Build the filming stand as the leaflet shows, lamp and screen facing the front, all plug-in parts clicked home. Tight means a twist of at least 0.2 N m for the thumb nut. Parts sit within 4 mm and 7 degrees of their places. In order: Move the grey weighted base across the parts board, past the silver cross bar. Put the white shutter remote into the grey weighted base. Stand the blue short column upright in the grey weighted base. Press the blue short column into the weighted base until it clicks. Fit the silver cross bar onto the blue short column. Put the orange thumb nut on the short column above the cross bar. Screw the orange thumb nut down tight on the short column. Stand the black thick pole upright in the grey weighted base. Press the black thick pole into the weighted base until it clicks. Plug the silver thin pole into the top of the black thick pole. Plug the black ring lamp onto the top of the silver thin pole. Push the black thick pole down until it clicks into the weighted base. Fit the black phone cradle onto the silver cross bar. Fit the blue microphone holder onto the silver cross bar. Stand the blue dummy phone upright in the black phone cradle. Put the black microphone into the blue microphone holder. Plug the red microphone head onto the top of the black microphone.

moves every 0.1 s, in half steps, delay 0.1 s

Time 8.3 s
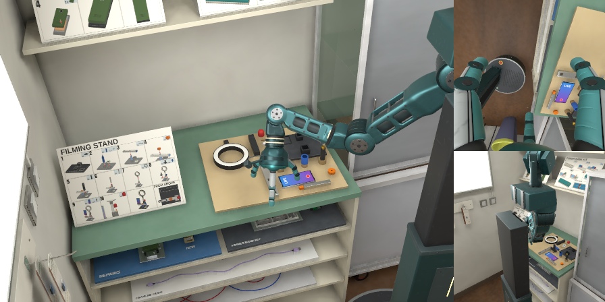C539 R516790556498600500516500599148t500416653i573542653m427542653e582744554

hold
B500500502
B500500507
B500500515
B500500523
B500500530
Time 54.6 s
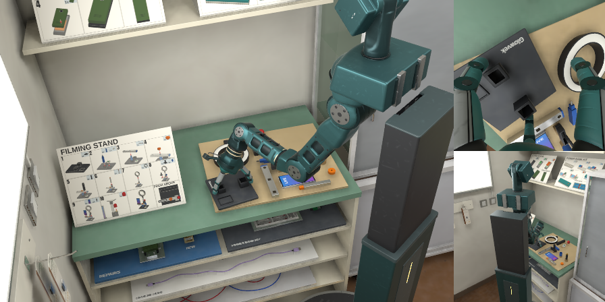C539 R476831612490595531565483574148t500416653i573542652m427542653e540775560

R500480500
R500470500
R504464506499504502500
R509466513497510505500
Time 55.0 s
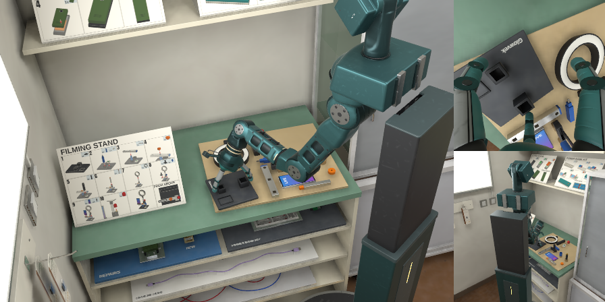C539 R476827612490594531565483574148t500416653i573542652m427542653e540775560

R514470525496518507500t500506500i495497500m505497500
R521476535495524511500t500511500i490494500m510494500
R526482542496530513500t500511500i490494500m509495499
R531486545495532515500t500509500i491495500m508495499
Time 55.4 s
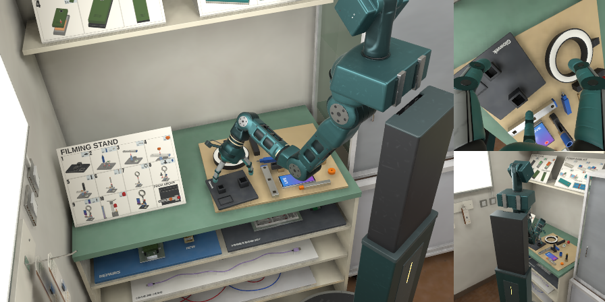C539 R479821616488595530574488566139t500422653i568539653m433539653e541775562

R531490545495532515500t500506500i491495500m509495500
R531492545495534515500t500505500i490494500m510494500
R531498545496534513500t500505500i491495500m510494500
R531500545496534513500t500507500i490494500m509495500
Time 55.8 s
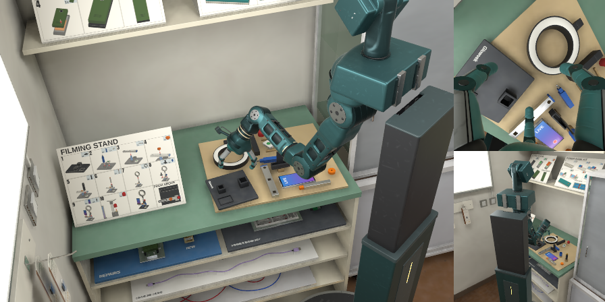C539 R485818625485594529588499548114t500432653i556532653m444532653e546775563

R530504544496534513500t500507500i490494500m510494500
R530506544496534513500t500508500i490494500m510494500
R529508541496534512500t500508500i490494500m510494500
R529508541496534512500t500509500i490494500m510494500
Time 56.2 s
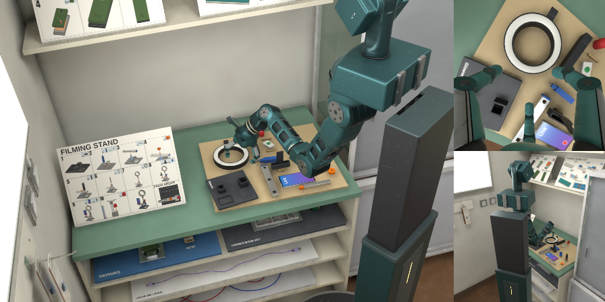C539 R491819635483594529596510525090t500441653i544525653m456525653e549776565

R529508541495534511500t500508500i489494500m511494500
R529506541495534511500t500509500i494497500m509495500
R530502544495534511500t500512500i495497500m505497500
R530498544493534510500t500512500i496498500m503498500
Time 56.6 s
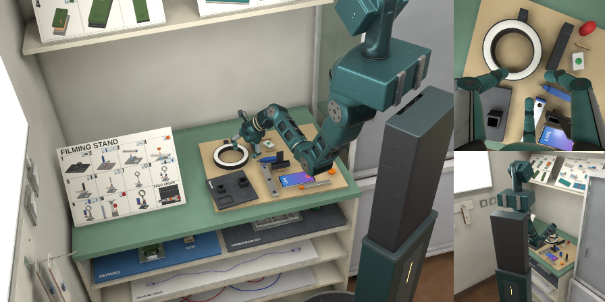C539 R497821643483594530598518501065t500452653i532519653m468519653e552776566

R531496545492534512500t500502499i497498499m503499499
R532496543492534512500t500508498i488493496m512493496
R532498543491534509500t500504500i499500500m501500500
R533498545491534509500
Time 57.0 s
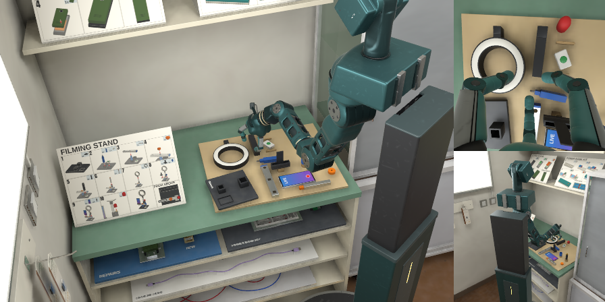C539 R503820652482594528594525476050t500461652i527516652m473515652e553774570

R531500545491534509500t500502501
R531506542491534509500
R527510540491532509500t500501500
R525518539491532509500
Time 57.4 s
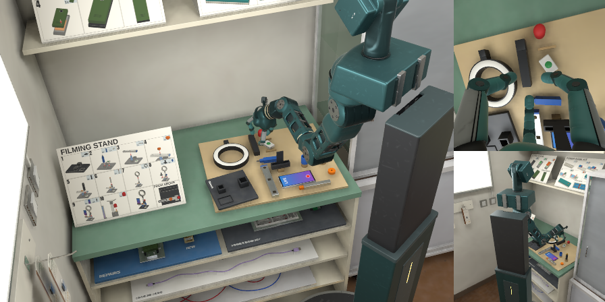C539 R510820661483595526583528452049t500466653i528516653m472516652e554772575

R522522537491534509500
R518526531491532509500
R514522525494526508500
R511516519496520504500
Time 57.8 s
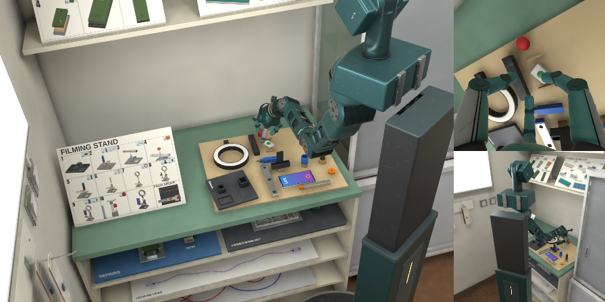C539 R514825669482596523568529433049t500467653i528516653m472516653e554768580

R506510510496512503500
hold
hold
R500500500
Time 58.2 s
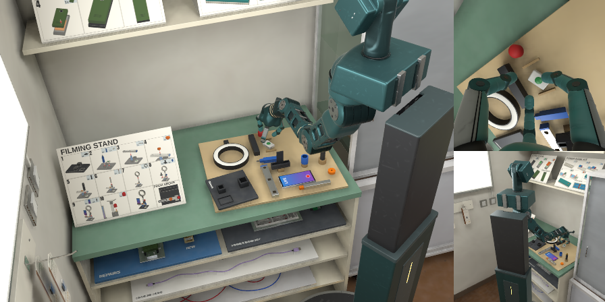C539 R516827671481596522560529426049t500467653i528516653m472516653e554767582

hold
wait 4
R499504502
R498506504
hold
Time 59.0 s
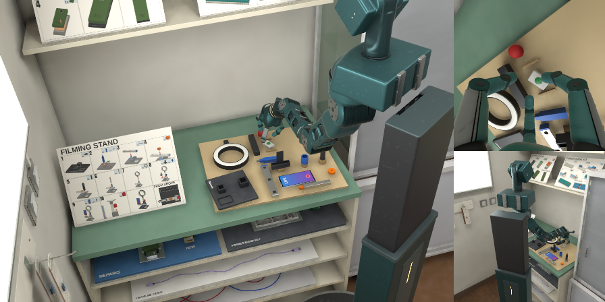C539 R516828671482596522561529426049t500467653i528516653m472516653e554767582

hold
hold
R500506500
R500514500
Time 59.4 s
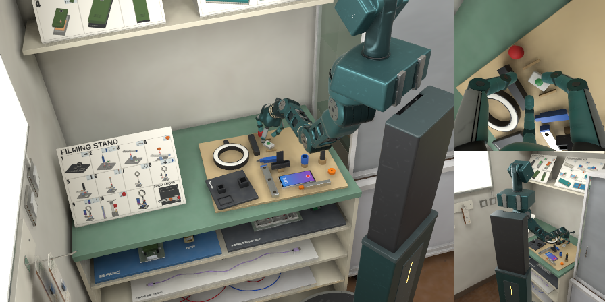C539 R516828672482596522561529426049t500467653i528516653m472516653e554766583

R502524501502502501500
R502532501
R502532501
R500526500
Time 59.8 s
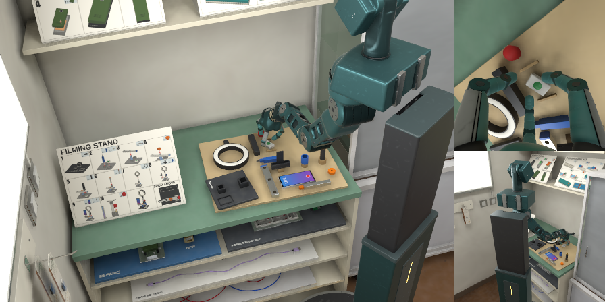C539 R516834672481596523560529425049t500467653i528516653m472516653e553765584

R500516500
R500510500
R500504500
hold
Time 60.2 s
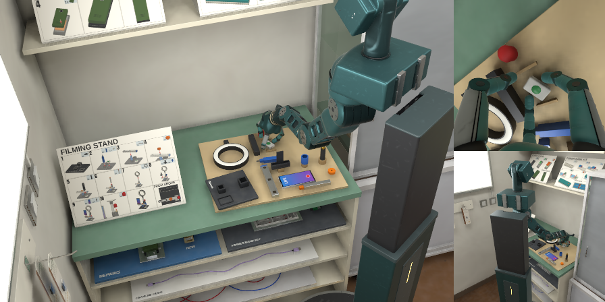C539 R516837672482596523560530426049t500467653i528516653m472516653e553764585

hold
Rt500503500i497498500m503499500
Rt500509500i492496500m507496500
Rt500513500i489494500m511494500
Rt500513500i489494500m511494500
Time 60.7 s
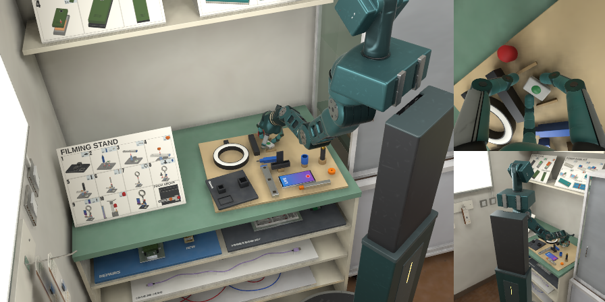C539 R516837672482596523560530426039t500473653i524514653m476514653e553764586

Rt500501499i498499499m502499499
Rt500500498i495497496m505497496
Rt500500498i494496496m506497496
hold
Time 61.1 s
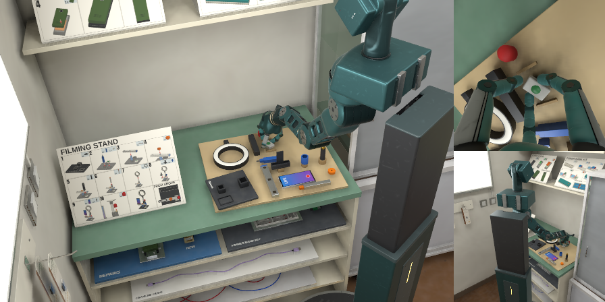C539 R516837672482596523560530426030t500479651i521512652m478512652e553764585

R500500500
hold
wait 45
R500494500
R501486498500498500500
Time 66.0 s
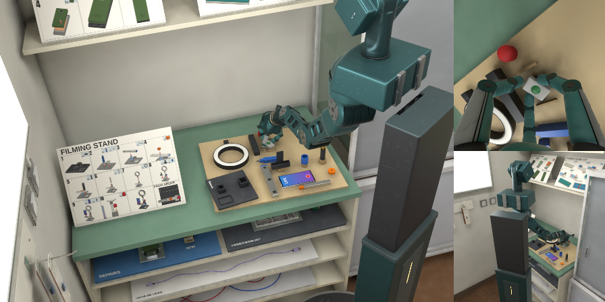C539 R516837672482596523560530426029t500480651i521512652m479512652e553764586

R497476492500494500500
R495468484500490500500
R488460465500482500500
R480460446498472499500
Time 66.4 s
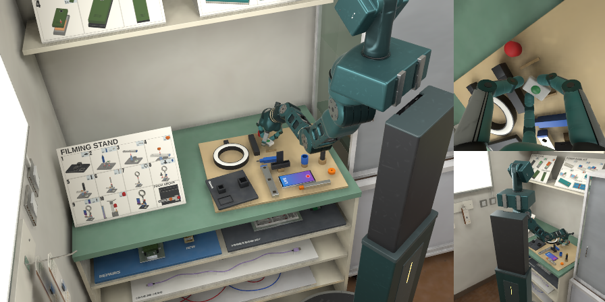C539 R515831670480595522564530429029t500480651i521512652m479512652e554766583

R470466429499466497500
R462474419498464499500
R456486413498464499500
R449492410499464502500
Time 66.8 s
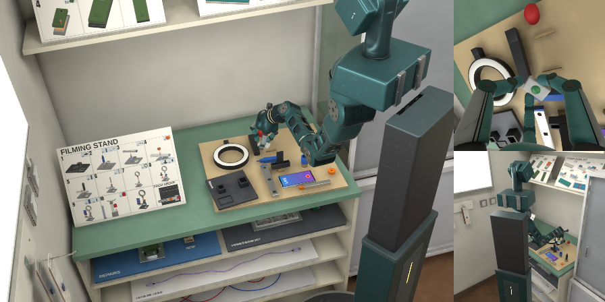C539 R509825655477596517579529445029t500480651i521512652m479512652e555773573

R445498408499462502500
R445502408497462501500
R444498410498464499500
R444492410498464499500
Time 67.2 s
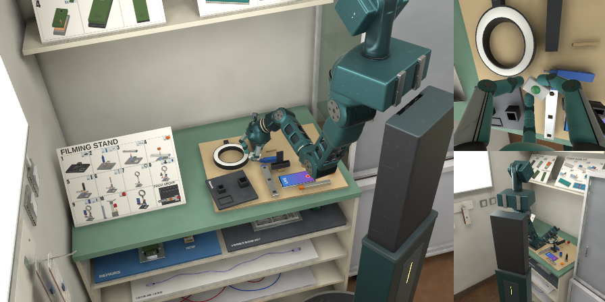C539 R498824636473596510590529467029t500480651i521512652m479512652e555777564

R448484412497464501500
R450478411497464501500
R451474409499464502500
R452478407499466502500
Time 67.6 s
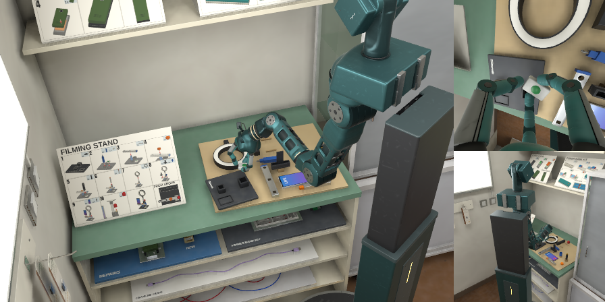C539 R487821617472596503595528491029t500480651i521512652m479512652e553779558

R451490409499466502500
R450504413497466501500
R447524418497466501500
R449540428499468502500
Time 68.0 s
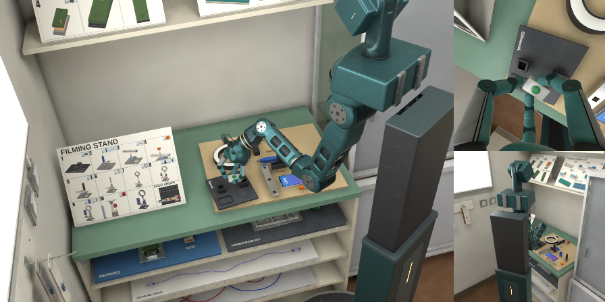C539 R477820598472596496595529514029t500480651i521512652m479512652e551780553

R460546442499474502500
R471542459500482500500
R485530477500490500500
R494518490
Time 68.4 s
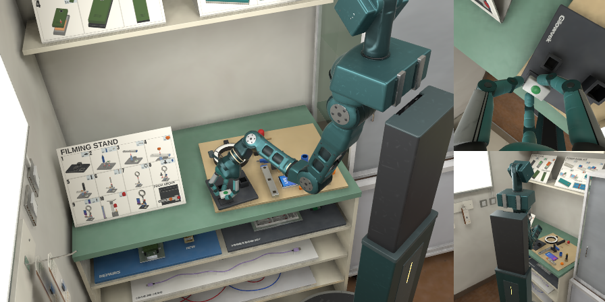C539 R470829587473596491591529530029t500480651i521512652m479512652e548780551

R499508497499498502500
hold
hold
hold
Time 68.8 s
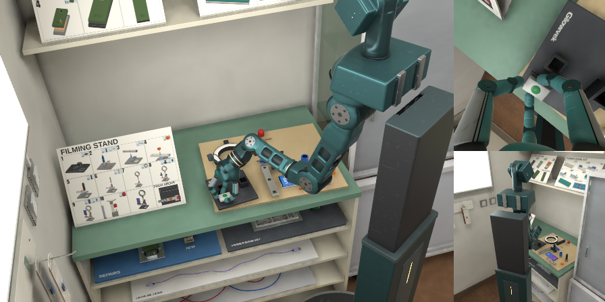C539 R469830586472596490590529531029t500480651i521512652m479512652e548780551

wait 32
R500502500504500497500
R500502500509500495500
R501504498516502495500
R501504498520502492500
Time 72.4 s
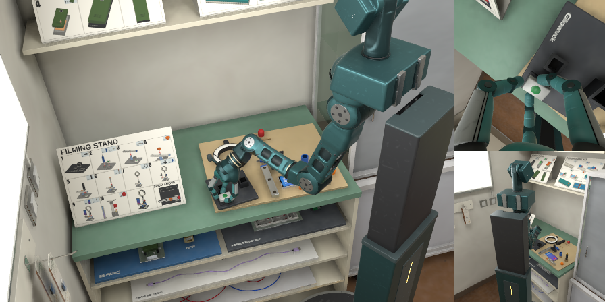C539 R469831587474596494591526532029t500480651i521512652m479512652e548780550

R500506496520500492500
R499506497514500494500
R501508498509500495500
R500506500
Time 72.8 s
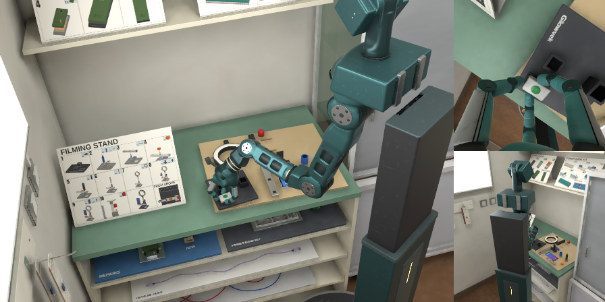C539 R470832586479598506592518534029t500480651i521512652m479512652e549781547

R500506500
hold
R500502500
R498502499
R497502496
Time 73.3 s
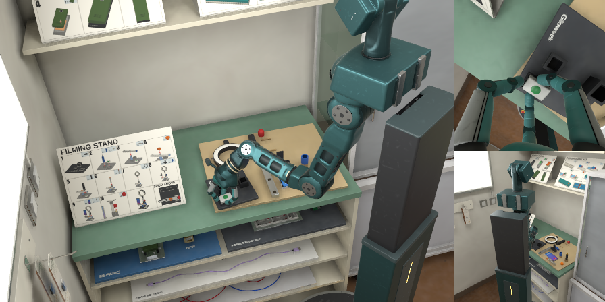C539 R470833586479598507592517534029t500480651i521512652m479512652e549781547

R496502494
hold
hold
R499502497497500501500
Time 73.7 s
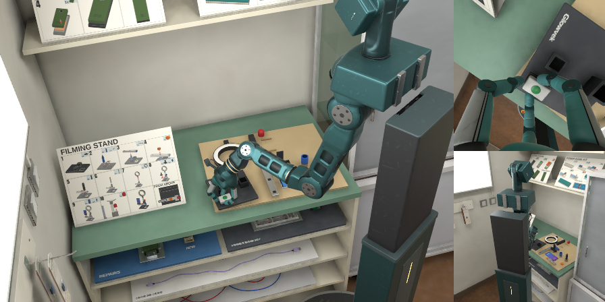C539 R469833586479598507592517534029t500480651i521512652m479512652e549781546

R500502500496500503500
R501502503491500505500
R503504504488500505500
R502504505487500505500
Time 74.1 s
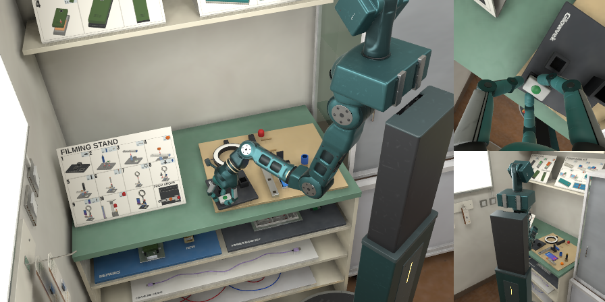C539 R469833585478597504592520534029t500480651i522512652m479512651e549781547

R502504505488500505500
R502504505491500505500
R502504505494500504500
hold
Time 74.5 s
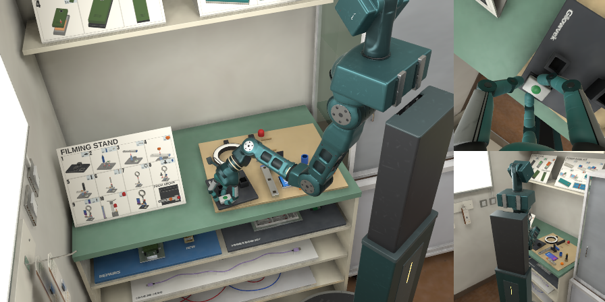C539 R469833586474597496591525532029t500480651i521512652m479512651e548781549

R501504503497500501500
hold
hold
hold
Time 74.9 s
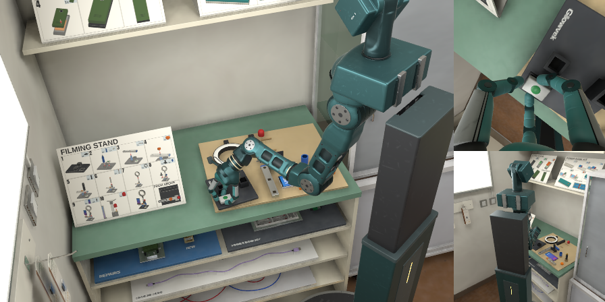C539 R470833586474596494591527531029t500480651i521512652m479512652e549780550

hold
hold
hold
hold
hold
hold
hold
hold
hold
hold
hold
R500504504
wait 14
R500504504500502500500
hold
hold
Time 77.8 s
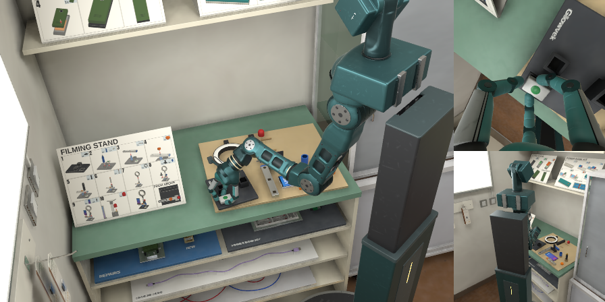C539 R469833586473596494591527531029t500480651i520512652m478512652e548780550

R499504506
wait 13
R497504505500502500500
hold
hold
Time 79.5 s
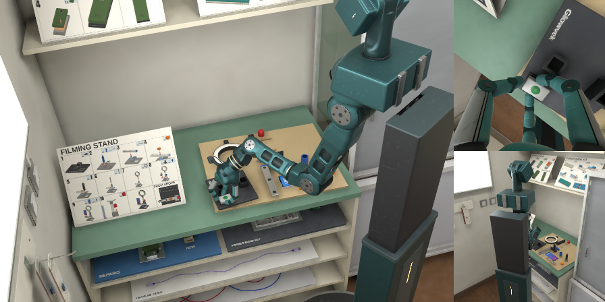C539 R469833586474596494592527530029t500480651i520511652m478513652e548780550

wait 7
R500502504
hold
R498500504498498499500
R499496502496498498500
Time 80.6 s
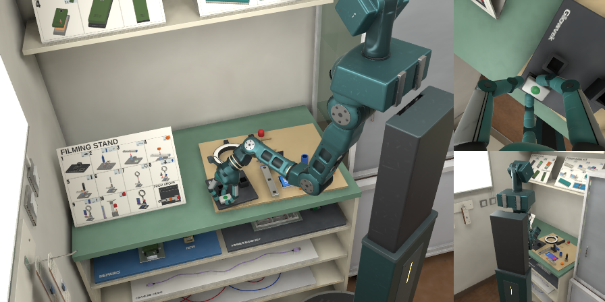C539 R469833587474596494592527530029t500480651i520511652m478513652e549780550

R499496502
R500496500497498501500
hold
hold
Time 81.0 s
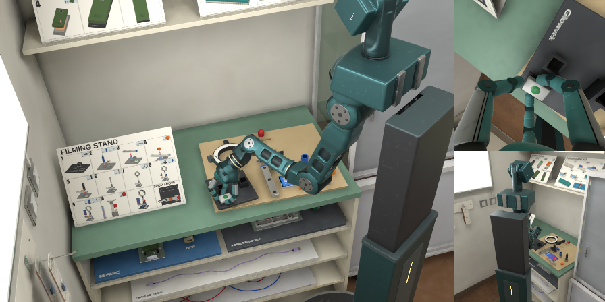C539 R469832587474596492591527530029t500480651i520512652m478513652e548780550

R500500500
hold
hold
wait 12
R500500500504500497500
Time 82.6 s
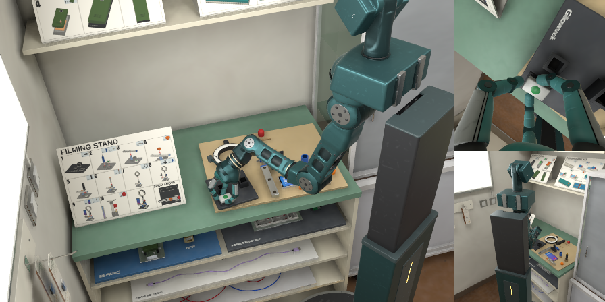C539 R469832587474596492591527530029t500480651i520512652m478513652e548780551

R500498500508502497500
R498498499513502495500
R499498497517502493500
R498500499515502492500
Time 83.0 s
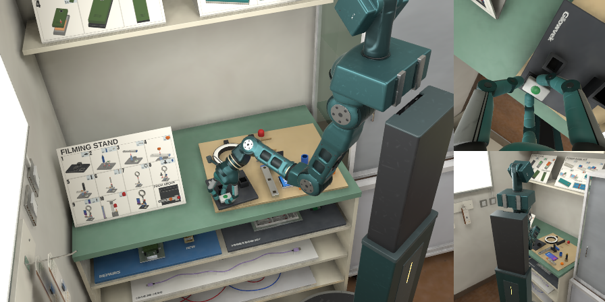C539 R469832587477597498592523531029t500480651i520512652m478513652e548780549

R498502499512502495500
R500506500
R501506498503500499500
R500504500
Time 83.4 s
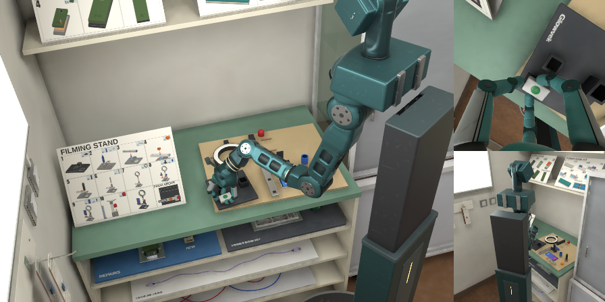C539 R469832587480598505593517532029t500480651i520512652m478513652e548781547

R500502500
R498502499
R499502497
R498502495
R498502495
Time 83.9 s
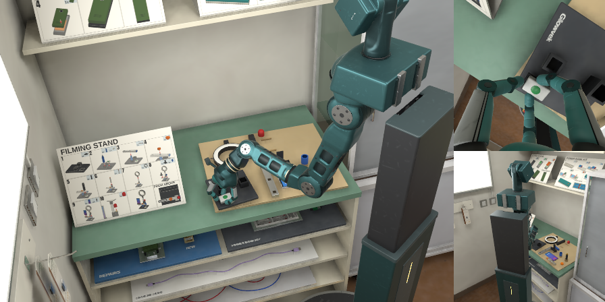C539 R469833586480598506593517532029t500480651i521512652m478512652e548781547

R498502495
R497502496
R499502497499500502500
R500502500496500503500
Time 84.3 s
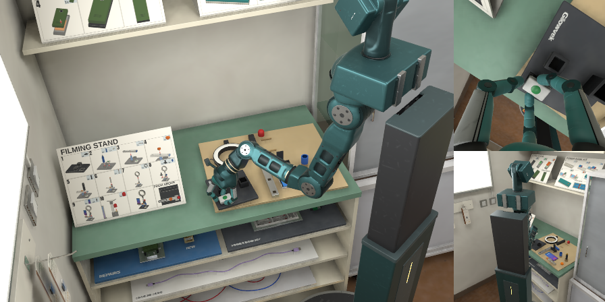C539 R469833586480598506593517532029t500480651i521512652m479512652e548781547

R501504503492502503500
R500504504488500505500
R502504505486500506500
R502504505486500506500
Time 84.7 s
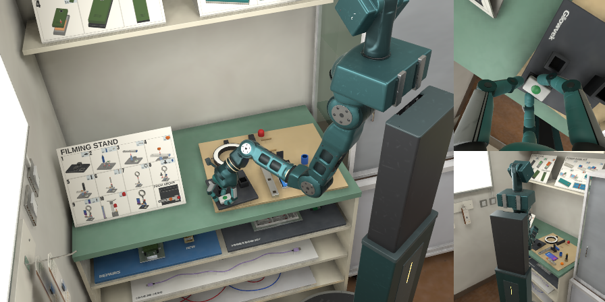C539 R469833586478598501593521531029t500480651i521512652m479512651e548781548

R502504505491500505500
R500504504494500504500
R500506504
hold
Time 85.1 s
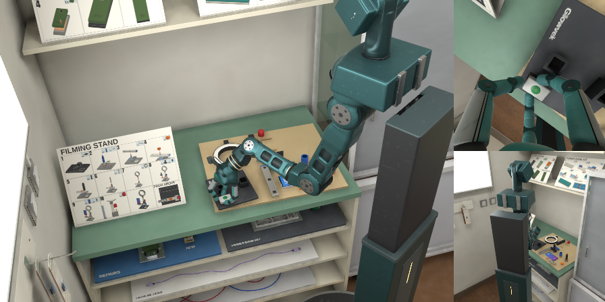C539 R469833586475597494592526529029t500480651i521512652m479512652e548780550

hold
hold
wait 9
R501506503498498499500
hold
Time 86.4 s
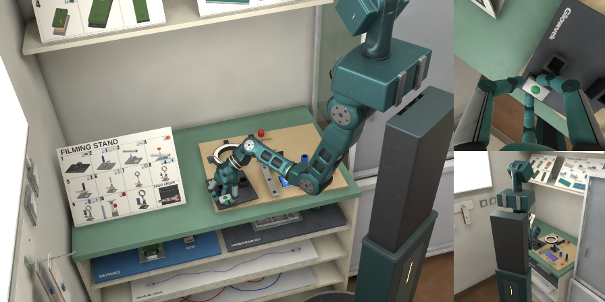C539 R469833586474596494592526529029t500480651i520512652m478512652e548780550

R500504504498496499500
hold
hold
hold
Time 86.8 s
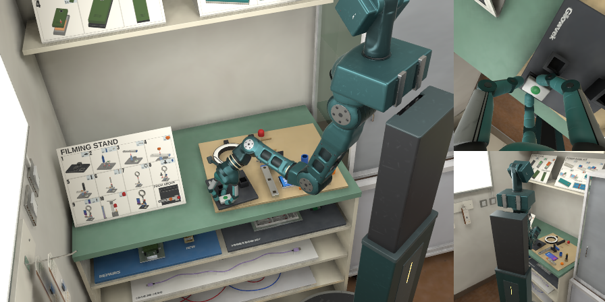C539 R469833586475596493592526530029t500480651i520511652m478513652e548780550

hold
hold
hold
hold
hold
hold
hold
hold
hold
hold
hold
hold
hold
R497504505
R497504505500500500500
hold
R497504505
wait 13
R496504507500500500500
hold
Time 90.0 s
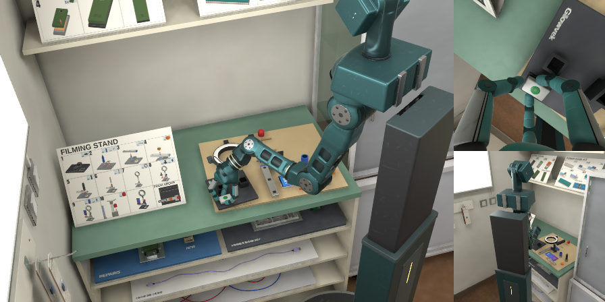C539 R469833586475597493592526530029t500480651i519511652m478513652e548780550

R498504508500502500500
hold
hold
hold
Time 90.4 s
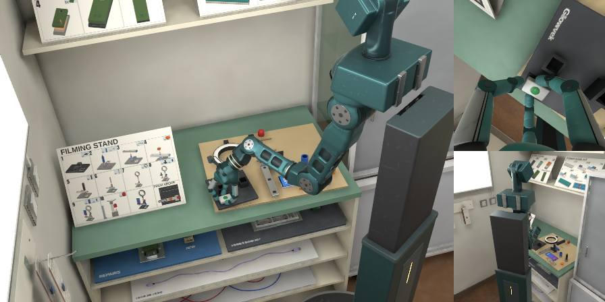C539 R469833587475597493592526529029t500480651i518511651m477514653e548780550

hold
hold
hold
hold
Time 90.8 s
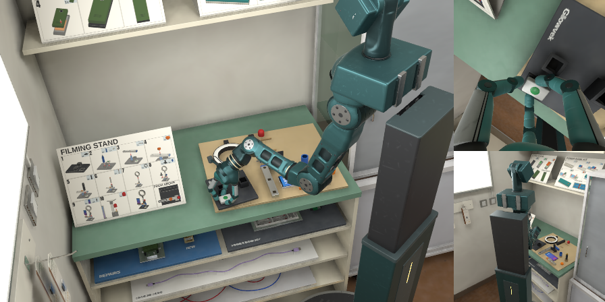C539 R469833587475597494592526529029t500480651i518510651m476514653e548780550

hold
R497502505
R498502504498500499500
R498500504496500500500
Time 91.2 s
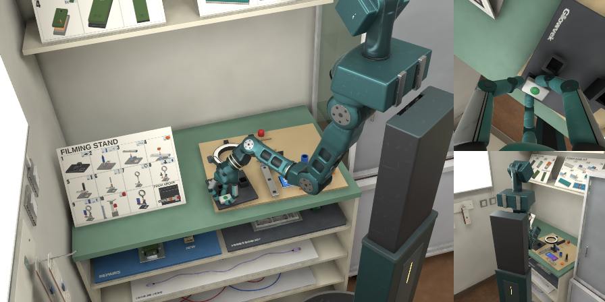C539 R469833587475597494592526529029t500480651i518510651m476514653e548780550

R499498502
R499496502
R499496502498500499500
hold
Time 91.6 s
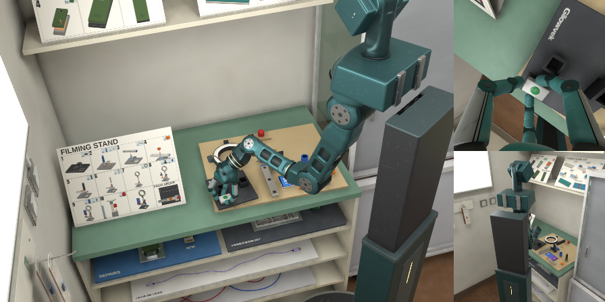C539 R469832587475596492592526528029t500480651i519511652m477513653e548780551

R500500500
hold
hold
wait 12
R500500500503500499500
